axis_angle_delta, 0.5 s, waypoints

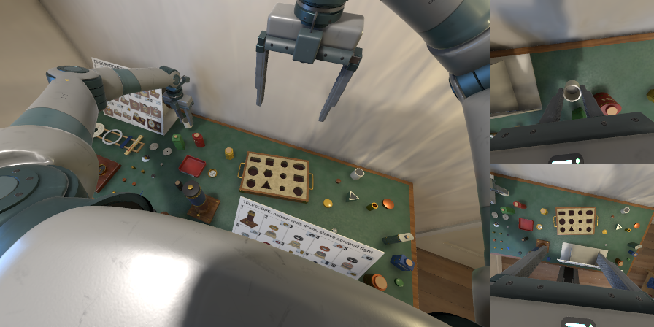R 441 35 527, 0 0 -100, 0 -100 0, 128. L 647 540 81, 0 0 -100, 0 -100 0, 41. Base. Camera 120 26 812, 46 17 -87, 34 -94 0

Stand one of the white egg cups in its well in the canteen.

right position: -0.1 0.0 0.0; rotation: 0.65 -0.76 -0.03 0.1
left position: -4.8 -9.9 7.4; rotation: -0.36 0.93 0.01 0.4; gripper: 3.1
base: 0.0 0.0 0.0
